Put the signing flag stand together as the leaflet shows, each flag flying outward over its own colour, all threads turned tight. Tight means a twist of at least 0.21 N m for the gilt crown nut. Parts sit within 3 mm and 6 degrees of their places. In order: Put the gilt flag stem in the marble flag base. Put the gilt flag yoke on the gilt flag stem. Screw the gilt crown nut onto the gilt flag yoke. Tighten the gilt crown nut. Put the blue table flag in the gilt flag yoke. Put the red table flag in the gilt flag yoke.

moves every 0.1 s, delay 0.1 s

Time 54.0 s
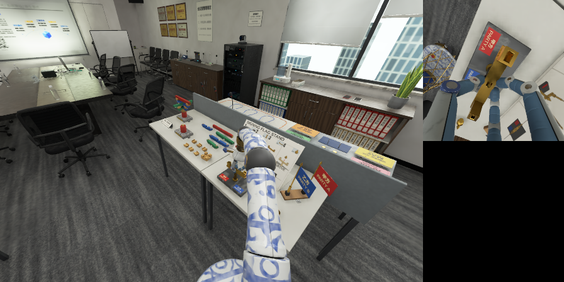C536 R533676420492600498576507565018t500474647i513507644m492507645e532590343

Rt500511496i501497500m503495498
R500499499t500504499i500499500m500497499
R500498499t500499500i501500500m499500500
R500495500t500498500i501500500m498500500
R499483500t500498500i502500500m498500500
R499471499t500498500i503501500m497500500
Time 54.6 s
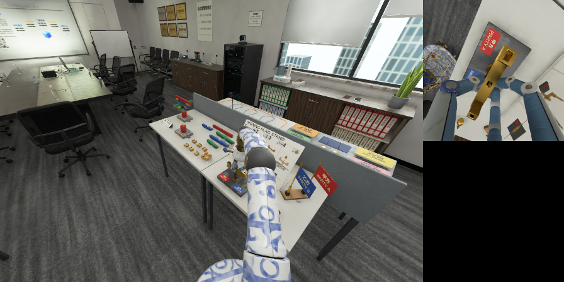C536 R533675420492600498576507565021t500473647i513508644m492509645e532589342

R500472499t500495500i507504501m491504501
R501480500t500490500i513508502m481508501
R500491500t500489499i515509502m480509501
R500497500t500493500
Rt500499500i507504501
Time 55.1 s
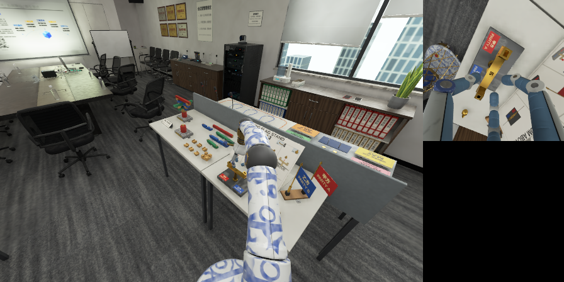C536 R533664420492600499576507565045t500464647i524514646m477514646e532585341

Rm496502500
R500501499t500503500i498499501m502498501
R500504499501499499500t500506499i496498500m504498500
R499509500t500506500
R499513500500499498500t500505500i495497500m505497500
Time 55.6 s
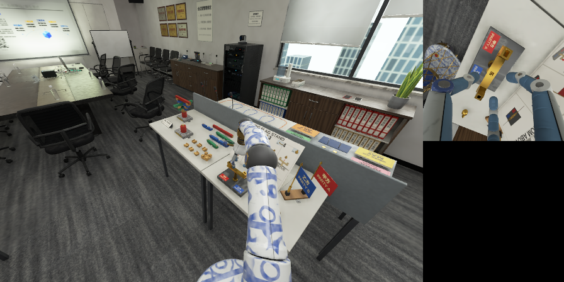C536 R533664420493600499575506566053t500464647i529517647m471517647e532585340

R499517500500498498500t500505500i496498500m504497500
R498518500501497498500t500505500i496498500m504497500
R498517500501498498500t500505500i495497500m505497500
R498513499501499498500t500505500
R499509500501499499500t500505500i496498500m504498500
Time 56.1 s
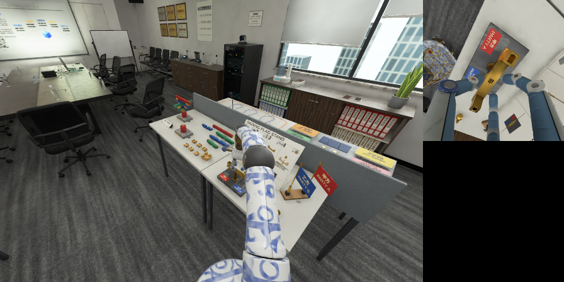C536 R532673420496600500573503568038t500473647i523514647m477513647e530587342

R500504500t500505500i496497500m505497500
Rt500505500i496497500m500499500
Rt500500499i496497500m499500500
Rt500499499i495496499
Ri494495499
hold
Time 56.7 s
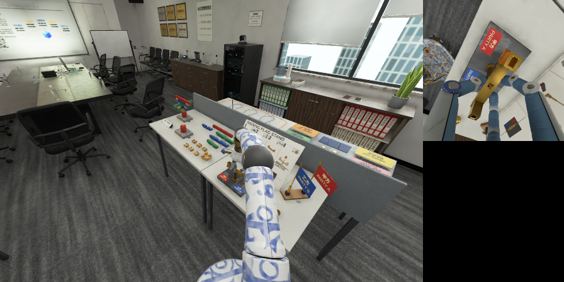C536 R532676419497600500573502569031t500476647i519512647m479513647e530587342

Ri494495499
Rt500503499i495495497m505496498
Rt500508498i490492494m510493496
Rt500511496i486490491m514491493
hold
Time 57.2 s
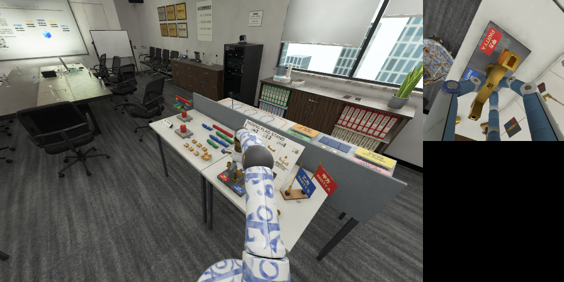C536 R532676419497600500573502569024t500477646i514510646m483511646e530587342

Rt500512496i490490494m508492496
Rt500512495i494489495m504493497
R500499499500501500500i495489496
R500499500t500511495m503492497
R500499500500501499500i495488496
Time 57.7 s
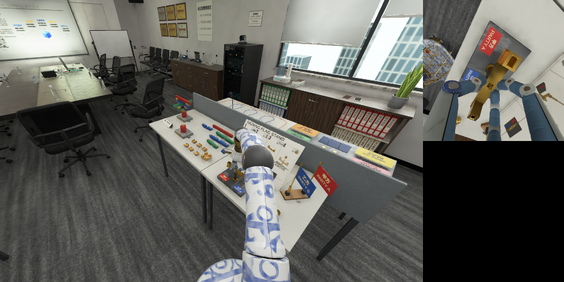C536 R532676419497600500573502568019t500477646i510510645m488510644e530587342

hold
Ri496488496m503492498
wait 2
R500498499t500506498i498495498m501496499
Rt500501500i499500500m500500499
R500497499t500499500i501501500m499501500
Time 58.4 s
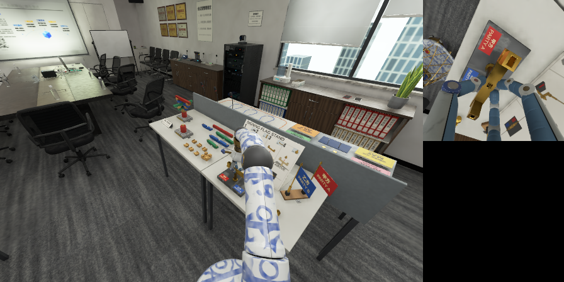C536 R532676420498600500574501568020t500477646i510510645m487510645e530587342

R500494499t500499500i502500500m498501500
R500482500t500498500i502500500m498501500
R500471500t500496500i505501500m496502500
R500473499t500491500i514506501m489504501
R500481500t500487500i519508501m484507502
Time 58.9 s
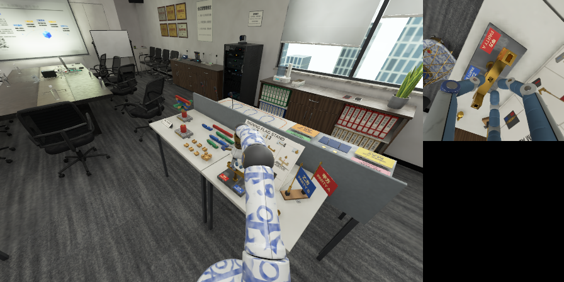C536 R532668420498600500574501568025t500474647i512511646m485511645e529584340

R500490500t500490500
Rt500496500i510504500m491504501
hold
Ri502500500
R501500499
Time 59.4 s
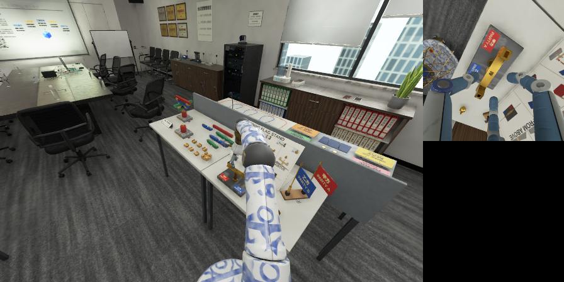C536 R532663420498600500574501568057t500463647i531519646m469518646e529582339

R506497492500496500500i501500500e508491494
R513494484500491500500m499500500e513481488
R520491476499485500500
R525490470499478500500
R528490466499473500500
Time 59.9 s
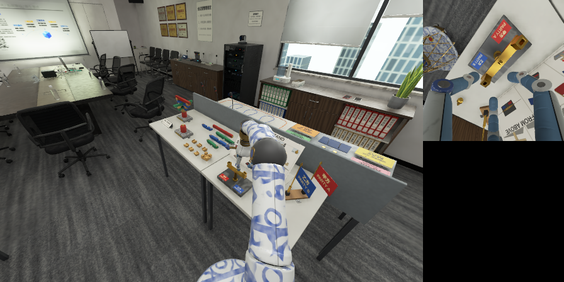C536 R539660411498600500560501580058t500463647i532519646m468518647e534575334

R528491465499470500500
R527495467499468500500
R527499468499467500500
R526503469498467500500
R525507470498467499500
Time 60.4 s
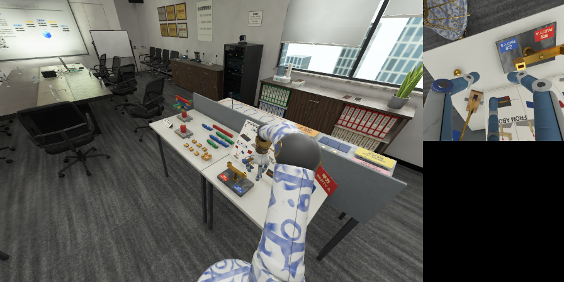C536 R554658393498600500505500600058t500463647i532519646m468518647e544561320

R524511471499468499500
R524514471499467500500
R523518471499467500500
R524521472499468500500e521500486
R524524471499469500500e523502487
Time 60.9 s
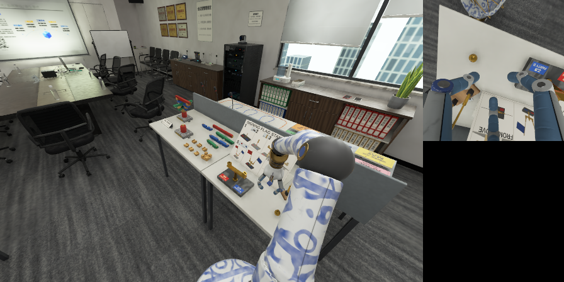C536 R567665377500600500446500584058t500463647i532519646m468518647e552557311

R524527471500471500500
R520527474500477500500
R516526479499483500500
R510522488499490500500
R504518496
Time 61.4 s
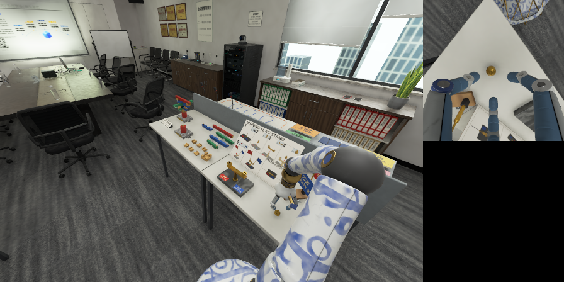C536 R577680363499600500415500553058t500463647i532519646m468518647e563560306

R501511500
R500505501
R500501500
hold
hold
R500505502t500503500i498499500m502499500
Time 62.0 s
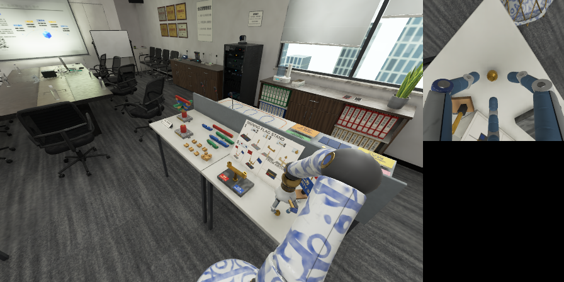C536 R578684363499600499414500552058t500463647i532519646m468518647e565563307

R501511504t500506500i496498500m504498500
R502516504501500499500
R502519504t500506500i496498500m504498500
R501520503t500506500i496497500m504498500
R501520502t500506500i496497500m504498500
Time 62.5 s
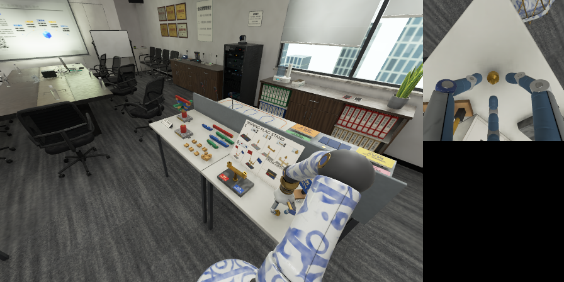C536 R578691364500600500414500552048t500469647i528517646m472516646e567567311

R500516500t500506500i496497500m504498500
R499511500t500506500i496498500m504498500
Rt500506500i496498500m504498500
R500501500t500506500i496498500m504498500
Rt500506500i496498500m504498500
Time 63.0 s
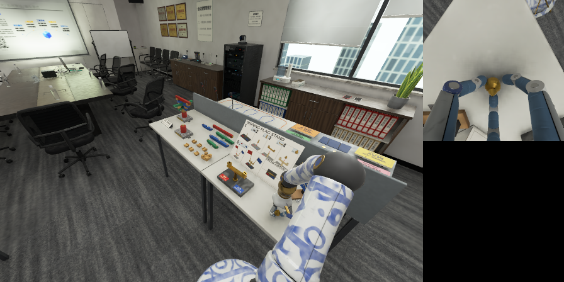C536 R578698365500600500415500552034t500478647i523513646m477513646e568571315

Rt500506500i496498500m504498500
Rt500506500i496498500m504497500
Rt500501499i500499500m504497500
Rt500504498i495497498m505497498
Rt500508496i490494495m510494495
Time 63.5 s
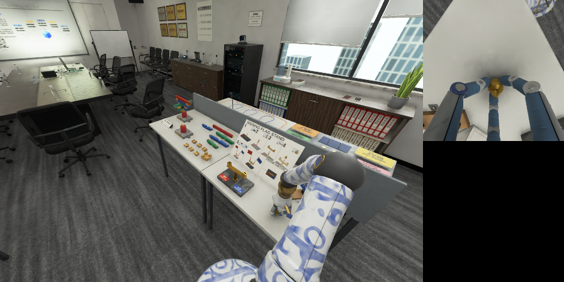C536 R579698365500600500415500552024t500484648i519512647m481511647e568571315

R500498500t500509496i489494495m509495495
R500489500
R499478501500498500500
R493468507500493500500t500507497
R487462515500486500500m509495496
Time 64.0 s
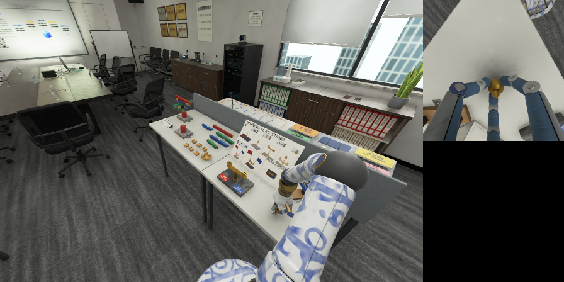C536 R578693365501600500414500551022t500485646i519511646m482510646e567568313

R481460521499479500500t500508496i488493494m511495495
R478461524499474500500t500509495i487492493m512494494
R477463526500471500500t500510495i486491493m513494494
R477464527500469500500
R476466528499467500500i486492493e497502505
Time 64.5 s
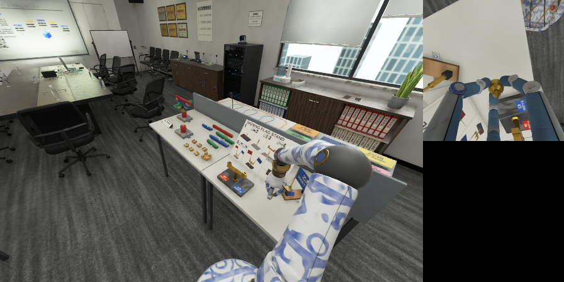C536 R568672376501600501401500512022t500486646i519511646m482510646e562562310

R474469529499466499500e498506508
R473475531500466500500
R470481533500466500500
R469489536500466500500
R467496537500467500500
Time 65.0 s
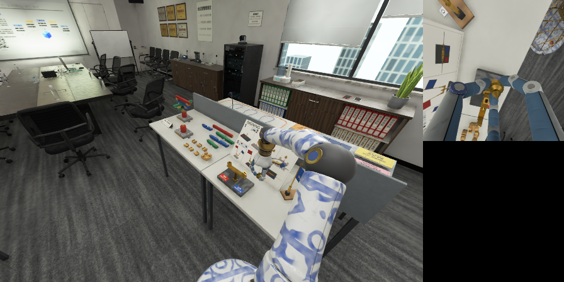C536 R554657393500600501414501449022t500486646i519511646m482511646e560566316

R467504538501469500500
R467511537501472500500
R470514533501477500500
R474514529501482500500
R482514520501489500500
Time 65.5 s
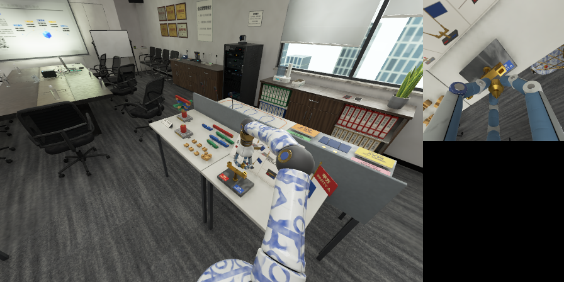C536 R536660413499600502454501411022t500486646i519511646m482511646e551581333

R491515511501495500500
R497509504
R499502501
R500500500500500500500
R500500500
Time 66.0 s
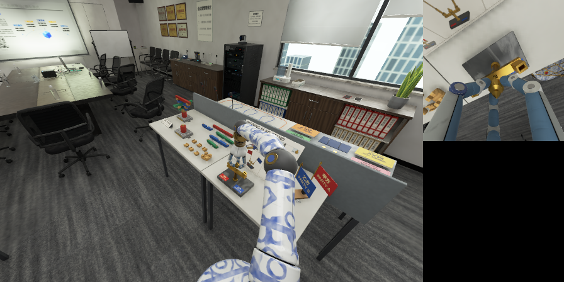C536 R531665419499600502464502407022t500486646i519511646m482511646e547588339

hold
Rt500509496m514494493
hold
hold
hold
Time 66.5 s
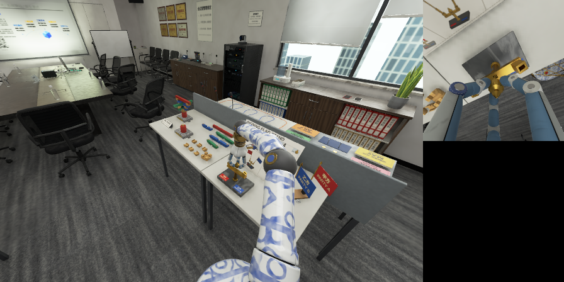C536 R531665419499600502465502407022t500486646i519511646m483511646e547588339

hold
R499503500499500500500
R499506501498500500500
R499507501
R500506500
R500506500
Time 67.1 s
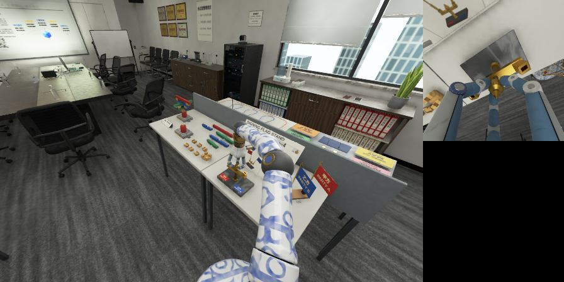C536 R531668419499600500465500406022t500486646i519511646m483511646e546590340

R500505500
R500504500
R501503500
R501504500
R500505500
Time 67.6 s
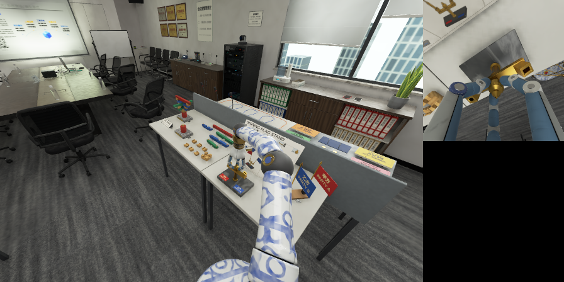C536 R531670420499600501464500407021t500486646i519510646m483511646e546591341

R500505500
hold
R501505500
hold
Rt501508496i485494493m513495494
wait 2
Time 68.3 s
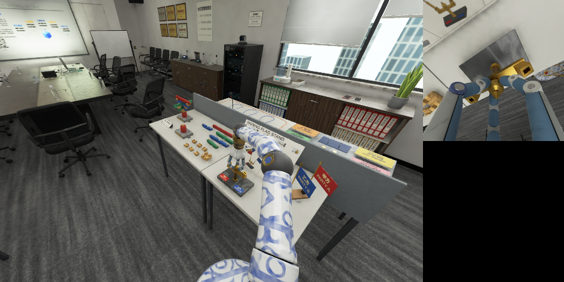C536 R531670420499600501464500407021t500486646i518511646m483511645e546592341

R500502500
R500499500
R501496500
R501495500
R501496500
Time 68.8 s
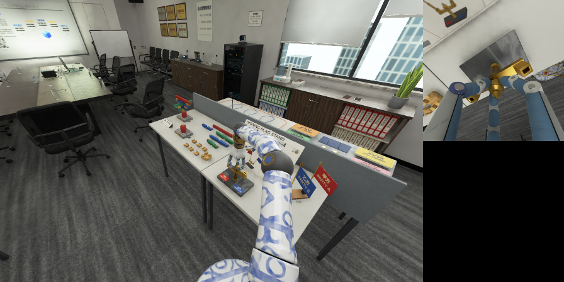C536 R531669419499600501465500407022t500486646i518511646m482511646e546591340

hold
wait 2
R501500500
R501501500
R500502500
R500503500
